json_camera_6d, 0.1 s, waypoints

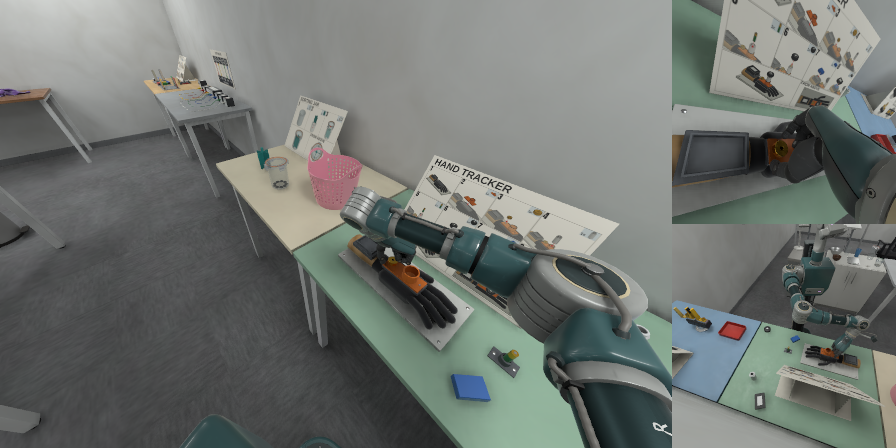R 155 95 612, 1 75 67, 99 -10 11, 23, tips 15 20 124, 15 74 125, 6 43 74, -10 40 66, -22 39 60. Base. Camera 1344, 0 -75 -66
{"arm": {"position": [0.155, 0.095, 0.612], "rotation": [-0.149, -0.657, 0.739, 0.989, -0.104, 0.106], "gripper": 0.023, "thumb": [0.015, 0.020, 0.124], "index": [0.015, 0.074, 0.125], "middle": [0.006, 0.043, 0.074], "ring": [-0.010, 0.040, 0.066], "little": [-0.022, 0.039, 0.060]}, "base": [0.000, 0.000, 0.000]}

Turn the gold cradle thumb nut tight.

{"arm": {"position": [0.155, 0.095, 0.612], "rotation": [-0.328, -0.628, 0.706, 0.944, -0.222, 0.242], "gripper": 0.024, "thumb": [0.014, 0.020, 0.125], "index": [0.015, 0.074, 0.125], "middle": [0.006, 0.043, 0.074], "ring": [-0.010, 0.040, 0.067], "little": [-0.021, 0.039, 0.060]}, "base": [0.000, 0.000, 0.000]}
